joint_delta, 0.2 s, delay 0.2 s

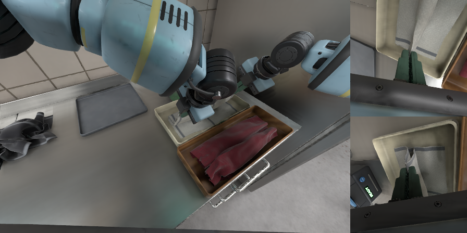R joints 128 48 -95 92 90 -63 -76, 638 -233 99, 41 26 -88, -75 -46 -48, 3. L joints 152 -4 -117 94 -81 75 31, 505 -20 96, 40 24 -89, -76 -45 -46, 3. Torso joints 383. Base. Head 1 47. Camera 202 2 405, 68 2 -73, 2 -100 0

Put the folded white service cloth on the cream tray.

R484531496541477522519503 L493478494515486494540503 B500500500
